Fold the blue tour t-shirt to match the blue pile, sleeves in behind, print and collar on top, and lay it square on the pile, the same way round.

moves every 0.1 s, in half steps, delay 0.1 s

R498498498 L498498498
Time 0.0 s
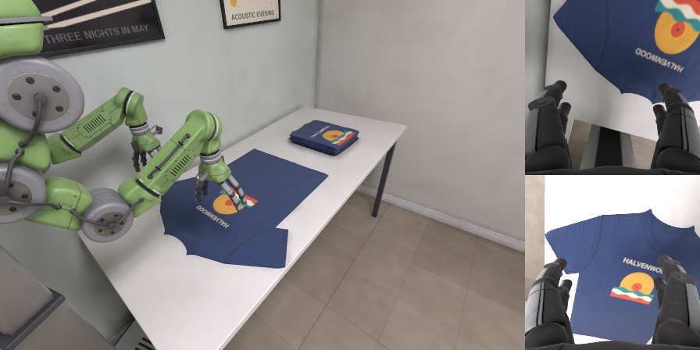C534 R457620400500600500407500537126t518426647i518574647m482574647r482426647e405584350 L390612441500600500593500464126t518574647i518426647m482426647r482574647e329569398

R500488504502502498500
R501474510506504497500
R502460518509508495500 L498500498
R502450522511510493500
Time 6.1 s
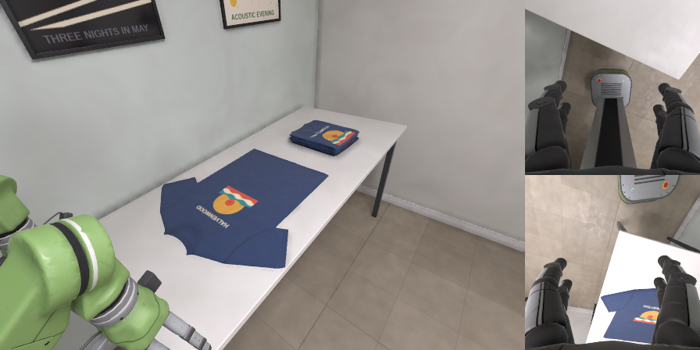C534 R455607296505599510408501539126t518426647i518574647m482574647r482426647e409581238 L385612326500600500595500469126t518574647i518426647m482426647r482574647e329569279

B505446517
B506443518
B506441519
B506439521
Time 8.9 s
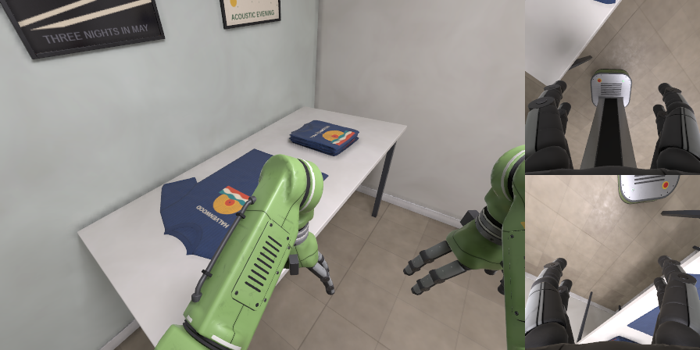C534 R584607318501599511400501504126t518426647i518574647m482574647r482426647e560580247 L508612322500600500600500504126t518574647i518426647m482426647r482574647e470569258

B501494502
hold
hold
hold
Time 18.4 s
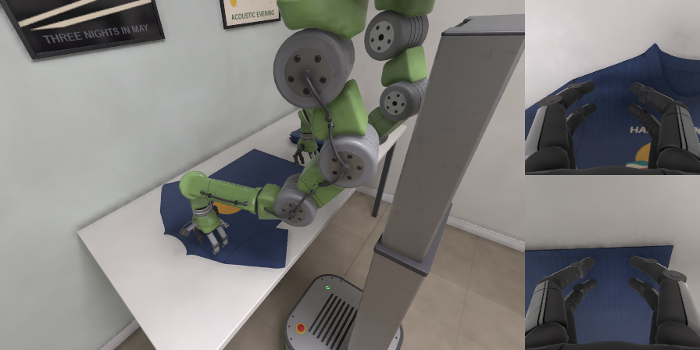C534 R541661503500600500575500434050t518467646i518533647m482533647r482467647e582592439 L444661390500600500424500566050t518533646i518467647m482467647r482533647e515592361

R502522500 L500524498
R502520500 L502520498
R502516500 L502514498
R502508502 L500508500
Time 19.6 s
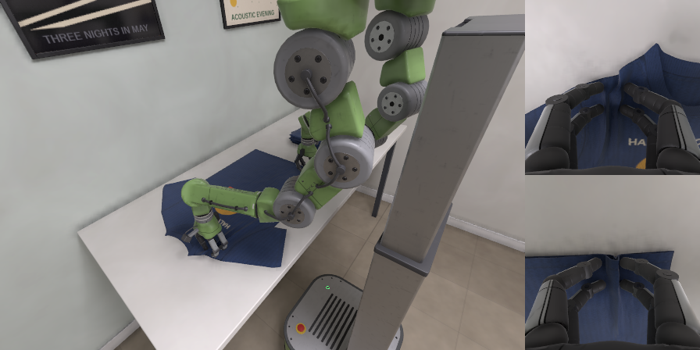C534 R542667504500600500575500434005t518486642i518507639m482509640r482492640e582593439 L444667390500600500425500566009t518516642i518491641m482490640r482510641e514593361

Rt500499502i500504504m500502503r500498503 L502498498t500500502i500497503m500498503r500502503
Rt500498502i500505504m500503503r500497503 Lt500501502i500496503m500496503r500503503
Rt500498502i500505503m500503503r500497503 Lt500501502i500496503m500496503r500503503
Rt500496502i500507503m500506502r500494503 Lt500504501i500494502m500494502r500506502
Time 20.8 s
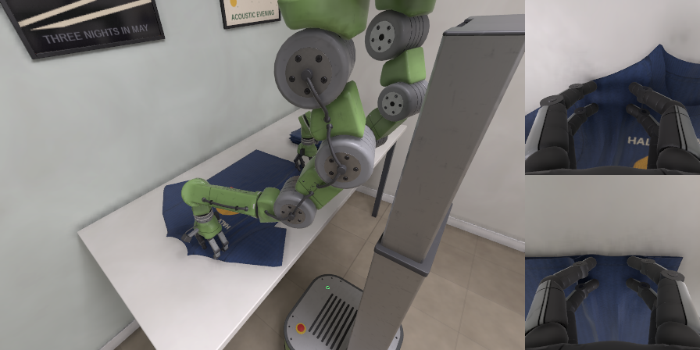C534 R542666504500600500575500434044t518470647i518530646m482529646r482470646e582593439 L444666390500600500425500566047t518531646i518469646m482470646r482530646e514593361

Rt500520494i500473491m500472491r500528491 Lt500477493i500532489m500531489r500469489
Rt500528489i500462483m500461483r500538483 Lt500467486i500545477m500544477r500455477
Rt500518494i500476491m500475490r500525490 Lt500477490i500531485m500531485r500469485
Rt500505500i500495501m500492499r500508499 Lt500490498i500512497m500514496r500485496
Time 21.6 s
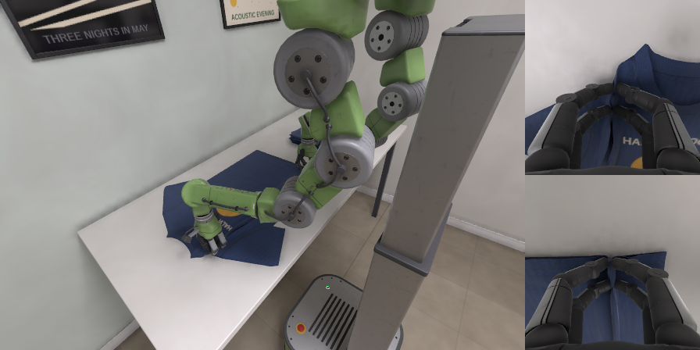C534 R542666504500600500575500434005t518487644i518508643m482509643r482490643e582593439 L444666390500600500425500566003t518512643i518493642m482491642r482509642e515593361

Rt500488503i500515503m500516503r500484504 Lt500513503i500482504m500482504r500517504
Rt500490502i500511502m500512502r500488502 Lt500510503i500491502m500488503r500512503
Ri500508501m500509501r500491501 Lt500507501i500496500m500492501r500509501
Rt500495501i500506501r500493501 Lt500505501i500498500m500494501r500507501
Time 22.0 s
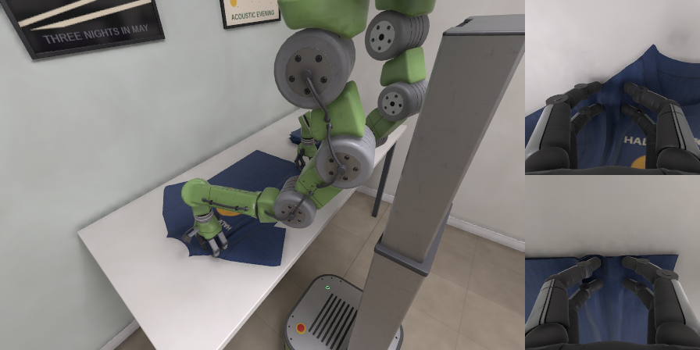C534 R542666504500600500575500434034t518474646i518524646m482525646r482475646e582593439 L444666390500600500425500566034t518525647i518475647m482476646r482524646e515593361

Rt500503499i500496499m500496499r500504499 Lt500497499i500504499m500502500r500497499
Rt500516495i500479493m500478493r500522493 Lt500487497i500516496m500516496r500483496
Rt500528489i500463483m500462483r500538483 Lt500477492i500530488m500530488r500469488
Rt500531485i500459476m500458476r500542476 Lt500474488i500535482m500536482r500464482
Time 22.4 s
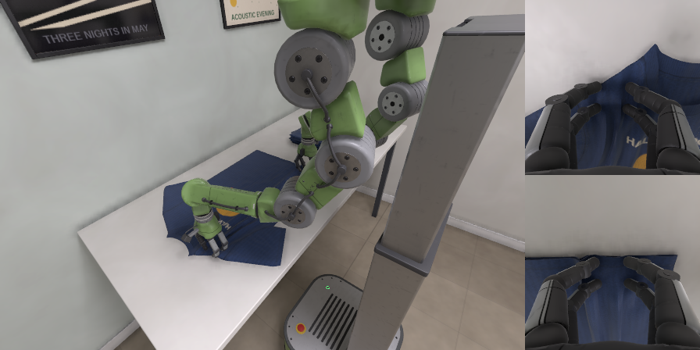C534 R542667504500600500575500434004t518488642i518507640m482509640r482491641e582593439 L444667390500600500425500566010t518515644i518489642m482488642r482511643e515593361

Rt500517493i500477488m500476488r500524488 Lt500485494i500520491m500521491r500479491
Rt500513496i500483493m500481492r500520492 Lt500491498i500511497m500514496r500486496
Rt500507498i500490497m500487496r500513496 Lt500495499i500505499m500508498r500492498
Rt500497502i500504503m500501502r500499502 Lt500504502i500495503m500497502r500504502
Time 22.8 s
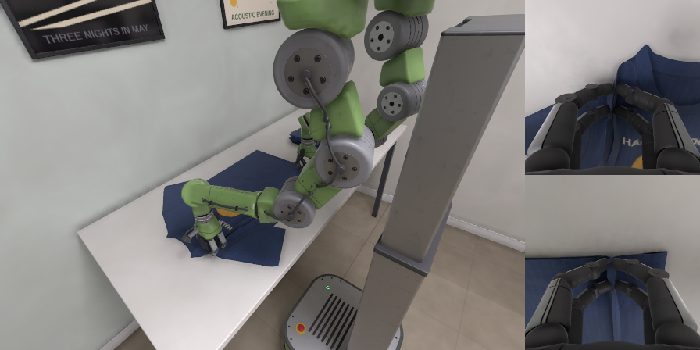C534 R542667504500600500575500434000t518490643i518506641m482508642r482492642e582593439 L444666390500600500425500566001t518511643i518493642m482491643r482508643e515593361

Rt500490503i500514505m500511504r500488504 Lt500509503i500487504m500489503r500512503
Rt500489503i500516505m500513504r500486504 Lt500510504i500485505m500488504r500513504
Rt500489503i500514503m500514503r500487503 Lt500510503i500488503m500488503r500513503
Rt500492502i500510502m500510502r500491502 Lt500508502i500495501m500491502r500509502
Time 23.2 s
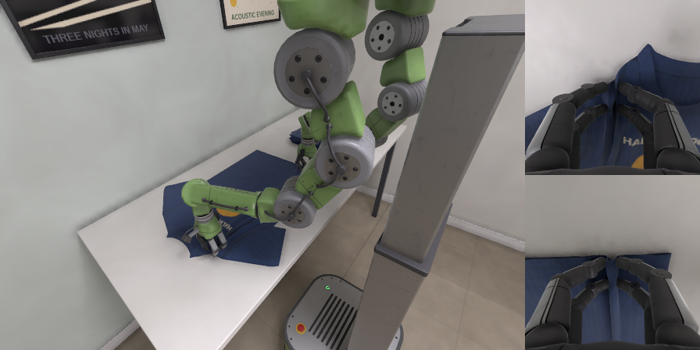C534 R542666504500600500575500434023t518480646i518519646m482519646r482481646e582593439 L444666390500600500425500566023t518519646i518480647m482481646r482519646e515593361

Rt500495502i500507502m500508502r500493502 Lt500506501i500499500m500493501r500507501
Rt500500501i500501501m500501501r500499501 Lt500500501i500502500m500499501r500500501
Rt500506499i500492498m500492498r500508498 Lt500492498i500510497m500510498r500490498
Rt500518493i500475490m500475490r500525490 Lt500483494i500522492m500522492r500477492
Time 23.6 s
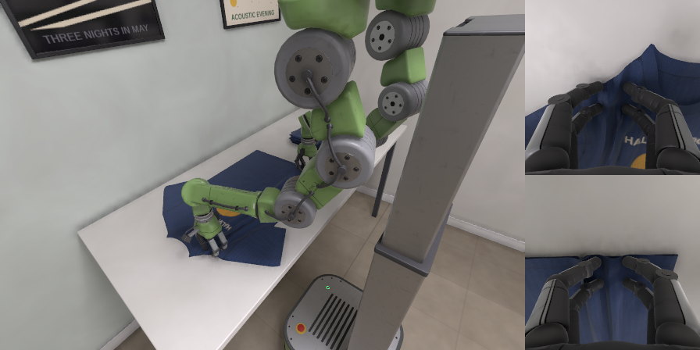C534 R542666504500600500575500434029t518477647i518522647m482523647r482478647e582593439 L444666390500600500425499566026t518522647i518479647m482478647r482522647e515593361

Rt500527487i500463480m500462480r500537480 Lt500476490i500530485m500532485r500468485
Rt500520491i500473486m500472486r500527486 Lt500486495i500518493m500519492r500481492
Rt500509497i500488495m500485494r500515494 Lt500494498i500507498m500509497r500492497
Rt500506498i500491497m500489496r500512496 Lt500495499i500506498m500508498r500493498
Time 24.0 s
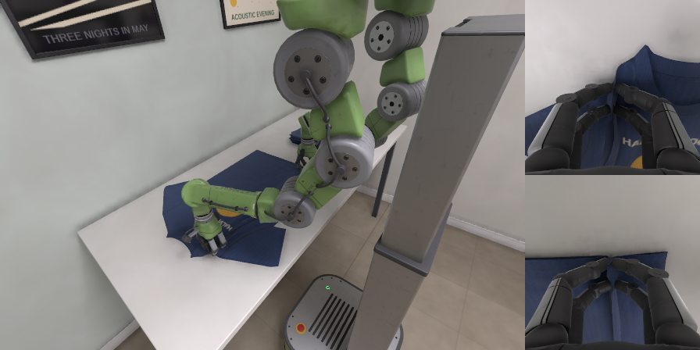C534 R542667504500600500575500434000t518490642i518506641m482509642r482492642e582593439 L444667390500600500425500566001t518510644i518493642m482491643r482509643e515593361

Rt500505499i500493498m500491497r500509497 Lt500500501i500500501m500501500r500499500
Ri500492498m500490497r500510497 Lt500505503i500492504m500493504r500506504
Rt500508497i500491496m500488495r500512495 Lt500506503i500491504m500492504r500507504
Rt500511495i500486493m500483492r500517492 Lt500502502i500496503m500496503r500504503
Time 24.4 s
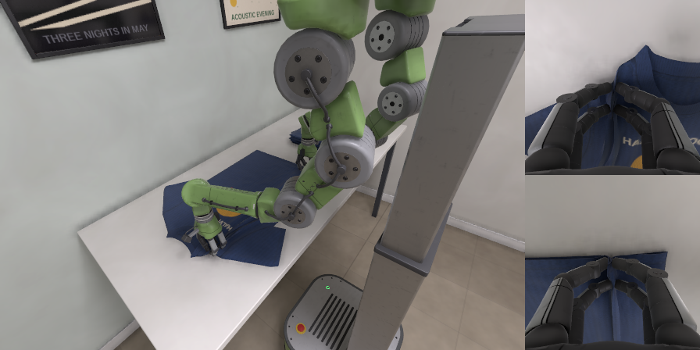C534 R542666504500600500575500434000t518490644i518506642m482509643r482492644e582593439 L444666390500600500425500566007t518511645i518489645m482489645r482511645e515593361

Rt500522488i500472482m500469481r500531480 Lt500497501i500503501m500503501r500497501
Rt500528483i500464474m500461472r500539471 Lt500495500i500505500
Rt500528482i500464473m500461471r500539470 Lt500495500i500506500m500505500r500495500
Rt500528482 Lt500495500i500506500m500505500r500495500
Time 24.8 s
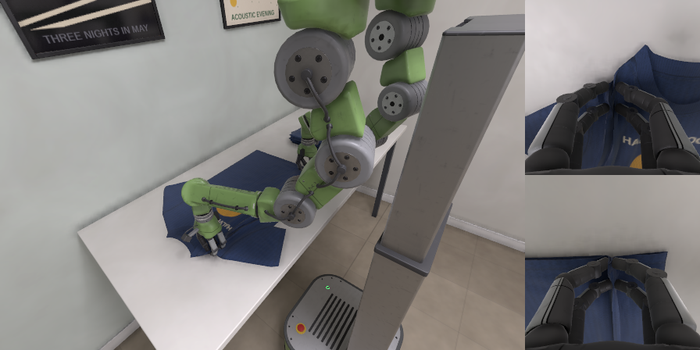C534 R542666504500600500575500434000t518491644i518505642m482509643r482493643e582593439 L444666390500600500425500566004t518510647i518489647m482490647r482510647e514593361

Ri500464473m500460471 Lt500495500i500506500m500505500r500495500
Lt500494500i500507499m500506500r500494500
Lt500499499i500509498m500502499r500493499
Rr500540470 Li500504498r500495499
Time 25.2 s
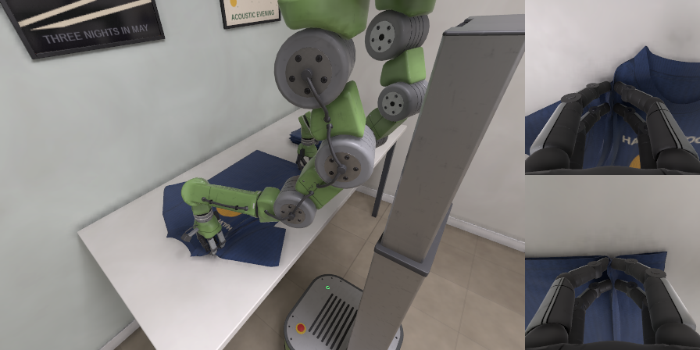C534 R542666504500600500575500434000t518491644i518505642m482508643r482492643e582593439 L444666390500600500425499566002t518508648i518490649m482491648r482508648e514592361

Lt500483491i500524487m500523488r500478488
Lt500469483i500539473m500540474r500462474
Lt500461473i500549458m500550459r500453459
hold
hold
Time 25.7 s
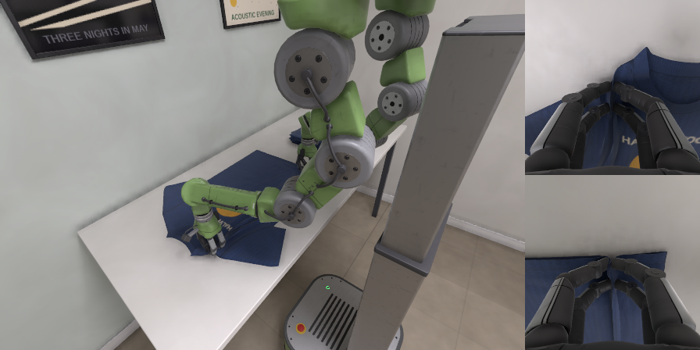C534 R542666504500600500575500434000t518492644i518504642m482508643r482492643e582593439 L444666390500600500425500566000t519507647i518492648m482491647r482507647e514593361

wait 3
R500492500 L502498498
R500484502502500502500 L500488498
R497478506 L494480503500500502500
R491476509502500502500 L491476507502500504500
R485472512502500504500 L485472512502500504500
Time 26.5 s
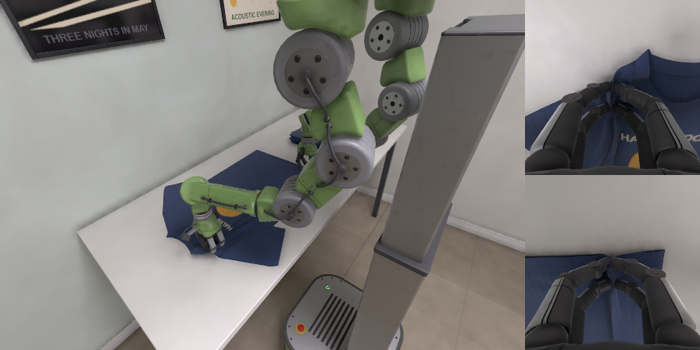C534 R541662505499600501576502434000t518492644i518504642m482508643r482492644e582592439 L443662391499600501425498566000t519507647i518492648m482491647r482507647e514592361

R482468516502500504500 L482468516502500504500
R478464521502500504500 L476464519504500504500
R474462523502500504500 L474462521504500504500
R472460523505500506500 L472460523504500504500
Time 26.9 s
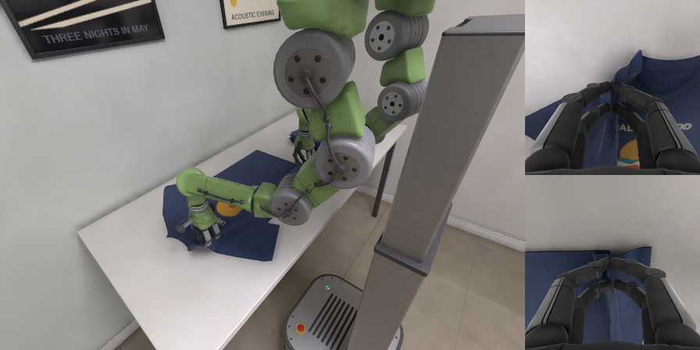C534 R536656509497600503575504434000t518492644i518504642m482508643r482492644e580591443 L438656395497600503425495565000t519507647i518492648m482491647r482507647e511591363

R470460523505500506500 L471460525505500506500
R471458525505500506500 L469458526505500506500
R471458525504500504500 L471458525504500504500
R471458525504500504500 L471456525505500506500
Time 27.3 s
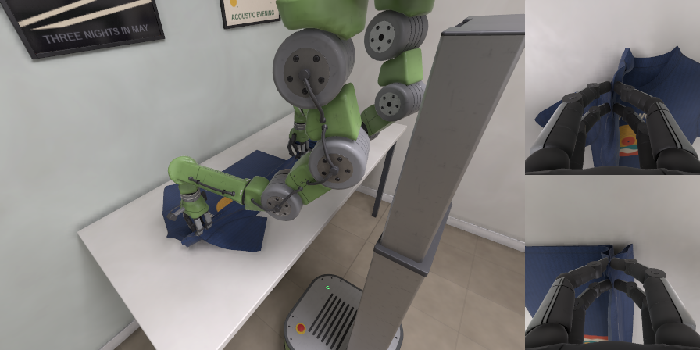C534 R529646515493600506575510435000t518492644i518504642m482508643r482492644e576589447 L431646401493600506425490565000t519507647i518492648m482492647r482507647e505588365

R473460525503500506500 L472460523
R484474516 L483474514502500504500
hold
hold
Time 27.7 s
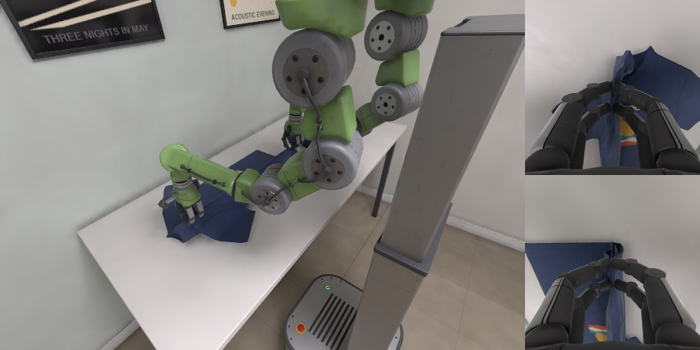C534 R525641519491599507575512435000t518492644i518504642m482508643r482492644e574587450 L427641405491599508425488565000t519507647i518492648m482492647r482507647e502587367

hold
hold
hold
hold
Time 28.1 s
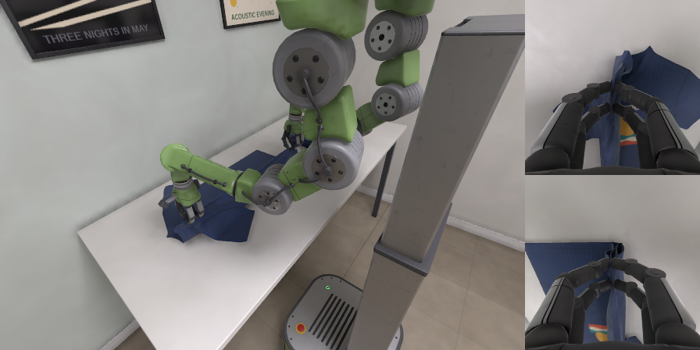C534 R525641519490599508575512435000t518492644i518504642m482508643r482492644e574587450 L427641405490599508425487565000t519507647i518492648m482492647r482507647e502587367

Ri500464473
hold
L502498498500500500500
hold
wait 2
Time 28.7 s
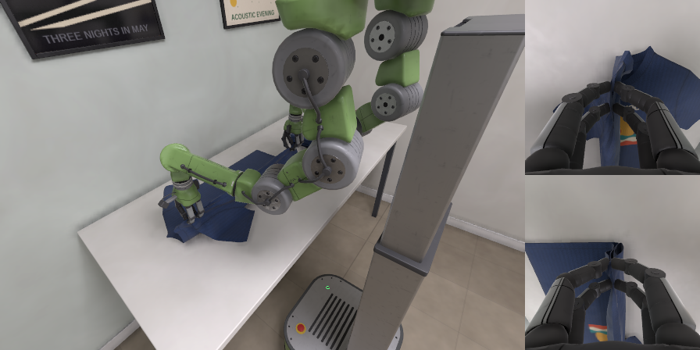C534 R525641519491599508575512435000t518491644i518504642m482508643r482492644e574587450 L427641405491599508425488565000t519507647i518492648m482492647r482507647e502587367

hold
Rt500528481
hold
hold
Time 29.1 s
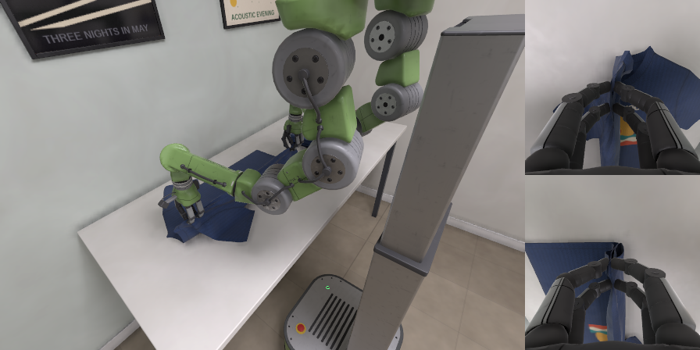C534 R525641519490599508575512435000t518491644i518504642m482508643r482492644e574587450 L427641405491599508425488565000t519507647i518492648m482492647r482507647e502587367

hold
hold
hold
hold
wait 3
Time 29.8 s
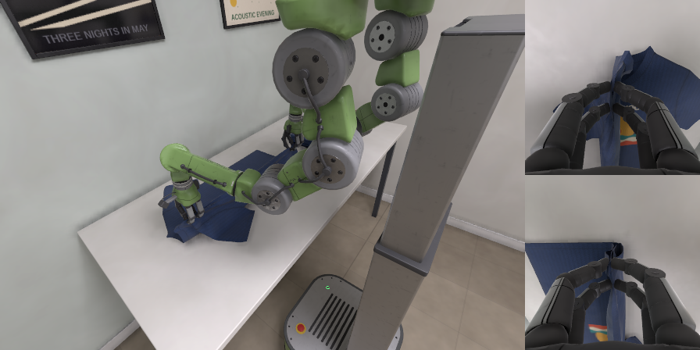C534 R525641519490599508575512435000t518492644i518504642m482508643r482492644e574587450 L427641405491599508425488565000t519507647i518492648m482492647r482507647e502587367

hold
hold
hold
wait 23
R493486507502500502500 L491486507
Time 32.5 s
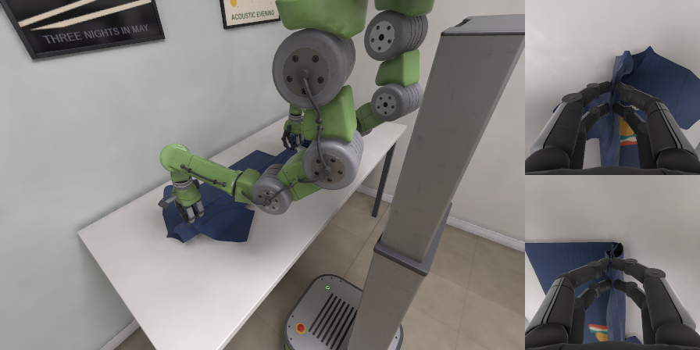C534 R525641519490599508575512435000t518492644i518504642m482508643r482492644e574587450 L427641405491599508425488565000t519507647i518492648m482492647r482507647e502587367

R482472516 L482472516502500504500
R474462521504500504500 L474462523505500506500
R471458525505500506500 L471458525505500506500
R467452530505500506500 L465452528505500506500
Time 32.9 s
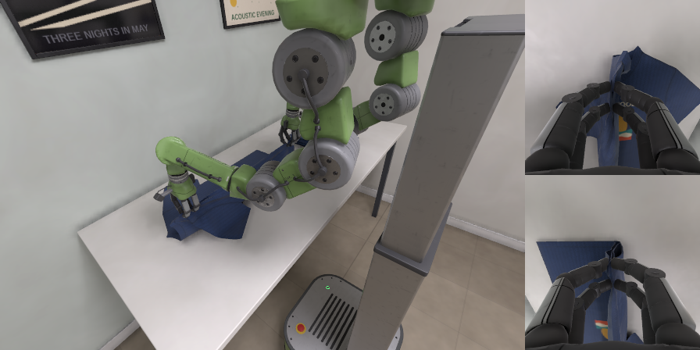C534 R520634523488599510575516435000t518492644i518504642m482508643r482492644e571585454 L421634409488599510425484564000t519507647i518492648m482492647r482507647e498585370

R463446532505500506500 L463448532505500506500
R459442533505500508500 L460442535505500506500
R458442535505500508500 L460442535507500507500
R458440537507500507500 L458440535507500507500
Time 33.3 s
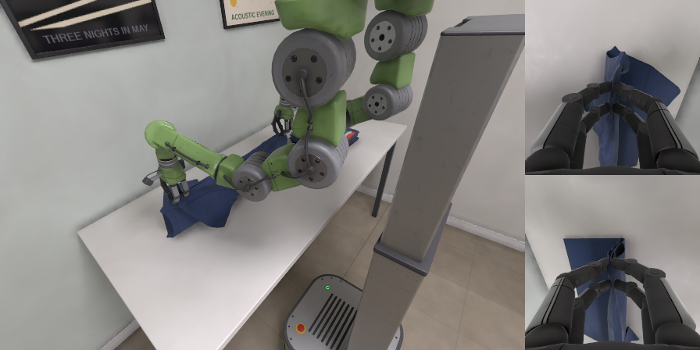C534 R509621532483598514574522436000t518492644i518504642m482508643r482492644e565580462 L411621418483597515426478564000t519507647i518492648m482492647r482507647e490580374

R460440537507500507500 L458440535507500507500
R462442534507500505500 L460442535505500508500
R461446532505500506500 L463444532505500506500
R465450528505500508500 L467448530505500506500
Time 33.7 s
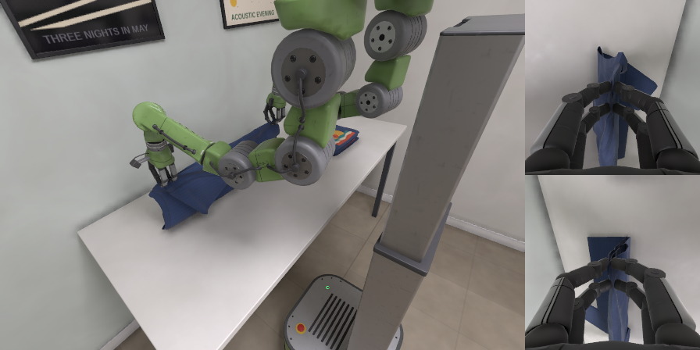C534 R501610539480596518573527437000t518492644i518504642m482508643r482492644e559574469 L403610425480596517427473563000t519507647i518492648m482492647r482507647e481573380

R471454525505500506500 L469454526505500506500
R474460521505500506500 L474460521505500506500
R480466516 L480466516505500506500
R491480509 L489482509
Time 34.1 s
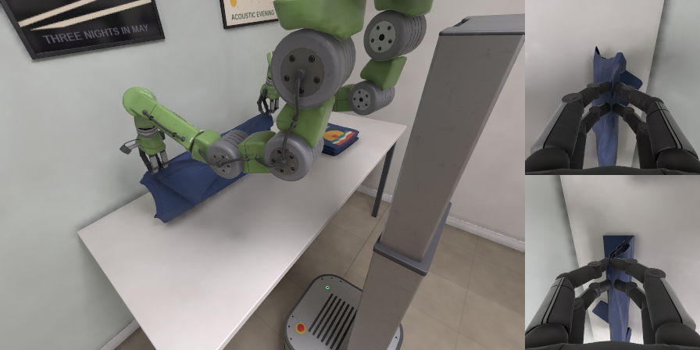C534 R495602544476595520572531438000t518491644i518505642m482508643r482492644e554569474 L397602431476595520428469562000t519507647i518492648m482492647r482507647e476569383

R500492502502500502500
Lm500548460
L504496496
R502498500
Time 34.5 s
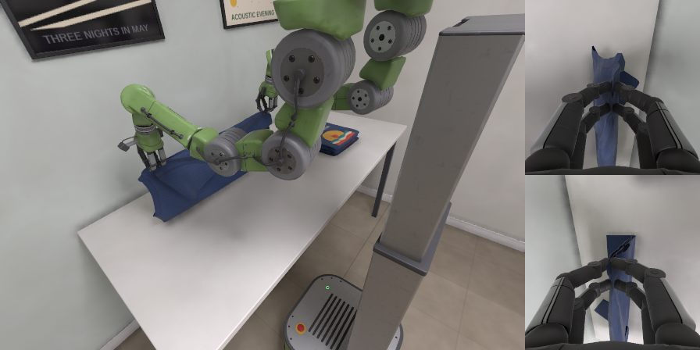C534 R495601545476595521572532438000t518492644i518504642m482508643r482492644e554569474 L396601431476595521428468562000t519507647i518492648m482492647r482507647e476568383

hold
hold
hold
hold
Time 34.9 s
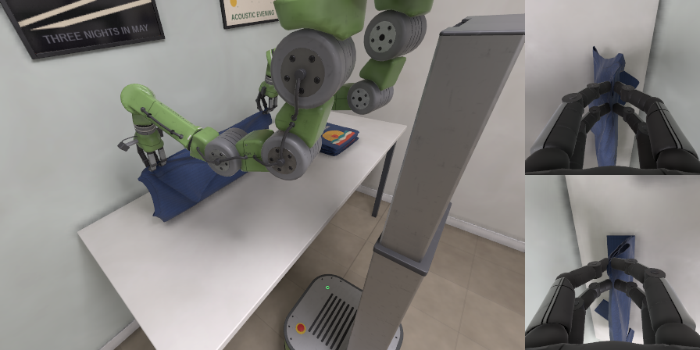C534 R494601545476595521572532438000t518492644i518504642m482508643r482492644e554569474 L396601431476595521428468562000t519507647i518492648m482492647r482507647e476568383

hold
hold
hold
hold
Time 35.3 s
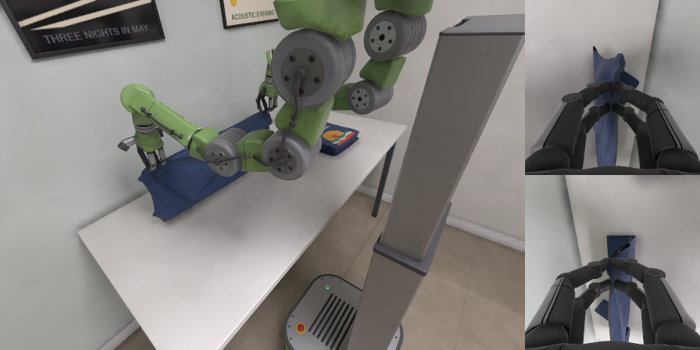C534 R495601545476595521572532438000t518492644i518504642m482508643r482492644e554569474 L396601431476595521428468562000t519507647i518492648m482492647r482507647e476568383

hold
hold
hold
hold
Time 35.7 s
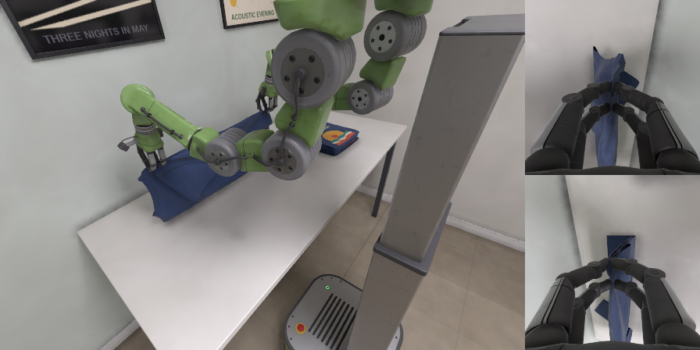C534 R494601545476595521572532438000t518492644i518504642m482508643r482492644e554569474 L396601431476595521428468562000t519507647i518492648m482492647r482507647e476568383

hold
hold
R509506493 L507506493
R515514486 L515514486
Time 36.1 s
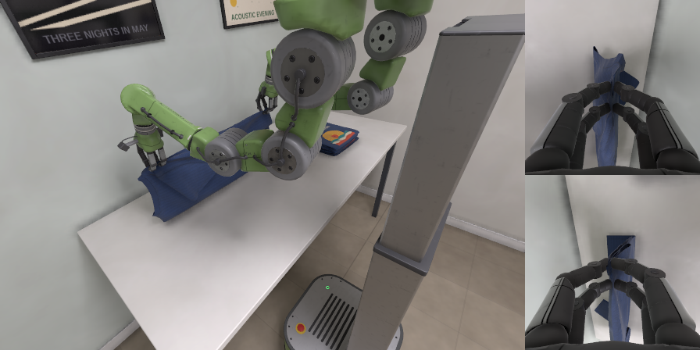C534 R495602545476595521572532438000t518492644i518504642m482508643r482492644e555569474 L397602431476595521428468562000t519507647i518492648m482492647r482507647e476569383

R520518484 L520520484
R520520482 L522520481
R522524481 L522522481
R524526479 L522524481
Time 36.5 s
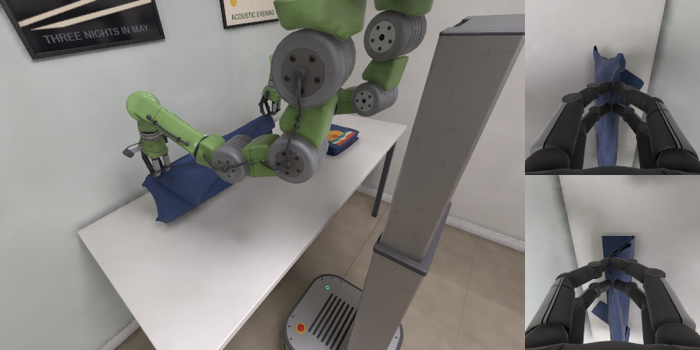C534 R499607541476595521572532438000t518492644i518504642m482508643r482492644e558573470 L401606427476595521428468562000t519507647i518492648m482492647r482507647e481573380

R524526479 L524528479
R526528477 L526528477
R528530477498500498500 L528530477
R529532475 L530532477
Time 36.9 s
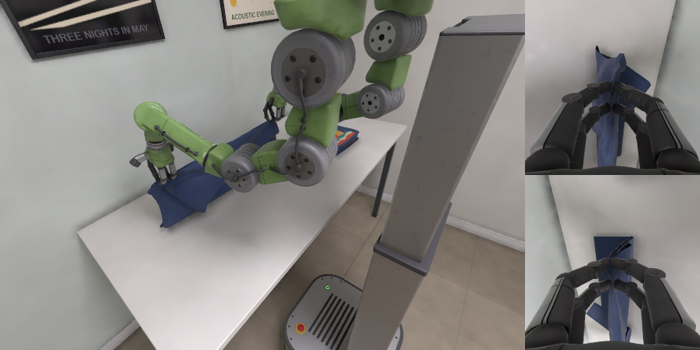C534 R504613536476595520572531438000t518492644i518504642m482508643r482492644e563578464 L406613423476595521428468562000t519507647i518492648m482492647r482507647e487578376

R529534475 L529534475
R531536474 L531536472
R533536474 L533536472500500498500
R533536472 L533536472
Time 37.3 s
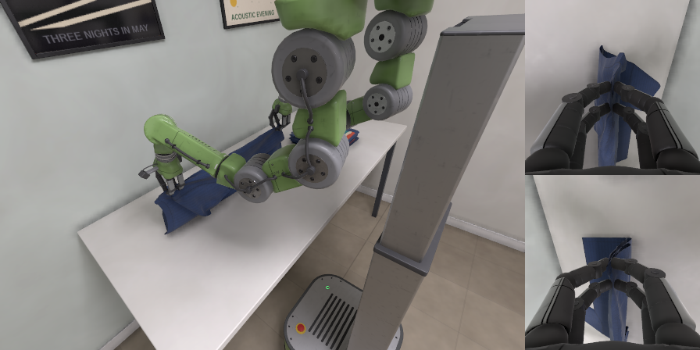C534 R511622530476595520572531438000t518492644i518504642m482508643r482492644e568583458 L413622417476595521428469562000t519507647i518492648m482492647r482507647e494583372

R533538470 L533538470
R535540470 L535540470
R535540470 L535540470
R535542470 L535542470
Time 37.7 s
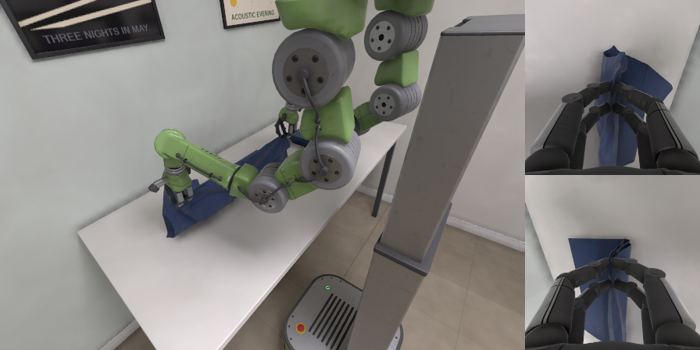C534 R518630525476595520572531438000t518492644i518504642m482508643r482492644e575588450 L420630411476595521428469562000t519507647i518492648m482492647r482507647e503587367

R537542470 L535542470e542510479
R537542470 L535542470e542508479
R535542470 L537542470
R537542470 L537542468
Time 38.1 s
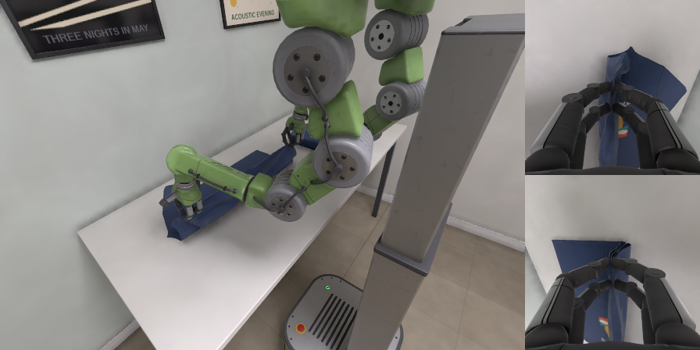C534 R525639518476595520572531438000t518492644i518504642m482508643r482492644e581591441 L427639405477595521428469562000t519507647i518492648m482492647r482507647e512590362

R537540470 L537540468
R535540468 L535540470498500500500
R535538470500500498500 L535538470
R535538470 L535538470498500498500
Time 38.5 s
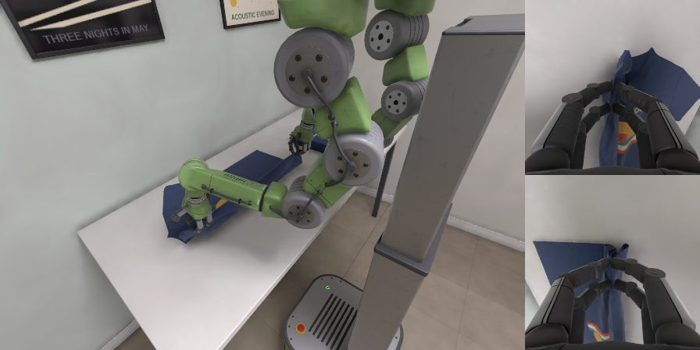C534 R533648512477595520572530438000t518492644i518504642m482508643r482492644e586592433 L435648398477595520428470562000t519507647i518492648m482492647r482507647e521592358

R533536472498500498500 L533536472
R533536472498500496500 L533536472498500496500
R531532472498500496500 L533534472
R531532472 L531532474498500498500
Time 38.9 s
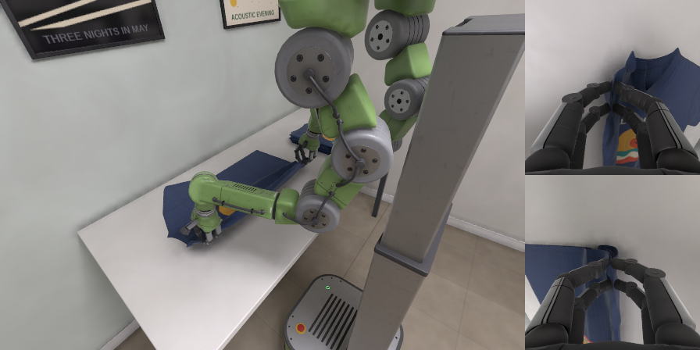C534 R539656506479596518573528437000t518492644i518504642m482508643r482492644e589593427 L441656392479596518427472562000t519507647i518492648m482492647r482507647e528592356

R529528475498500498500 L529528475498500498500
R530524477498500496500 L527522475498500498500
R528520477 L528518477498500496500
R526516477498500498500 L526516479
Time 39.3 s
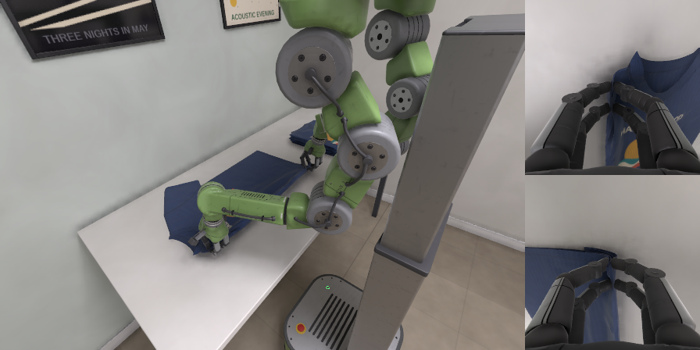C534 R546661501480597517573526437000t518492644i518504642m482508643r482492644e591593421 L447661387481597517427474563000t519507647i518492648m482492647r482507647e533592355

R524512479498500498500 L524514479498500498500
R522510481498500496500 L522510479498500498500
R520506484 L520504482498500498500
R520502484 L520502484
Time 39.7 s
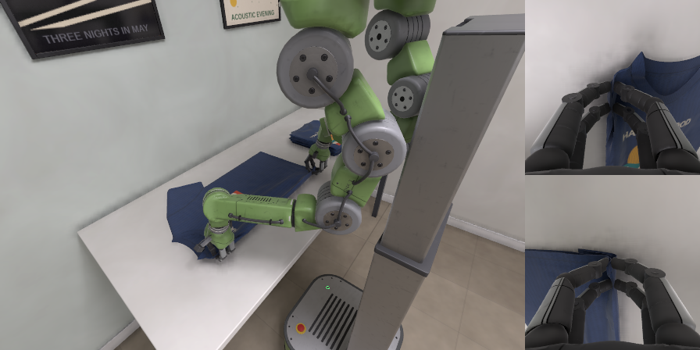C534 R551664496482597515574524437000t518492644i518504642m482508643r482492644e593592418 L453663382482597515426476563000t519507647i518492648m482492647r482507647e537592354

R518500484498500498500 L519502486498500498500
R515500486 L517502486
R509502493
R504500498 L502500498
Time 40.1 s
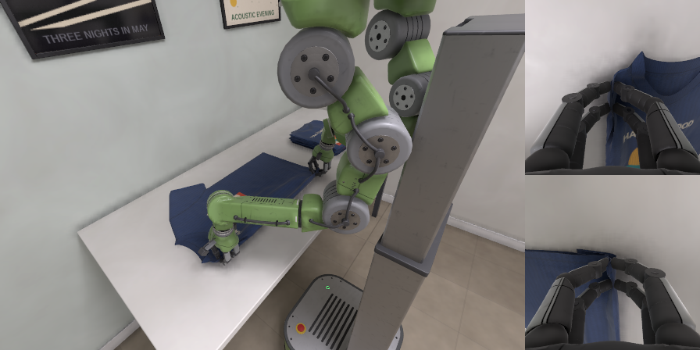C534 R553664494483597514574523436000t518492644i518504642m482508643r482492644e593592415 L455664380483597515426478563000t519507647i518492648m482492647r482507647e540591354

hold
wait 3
R502500500
R502500502
R500500502
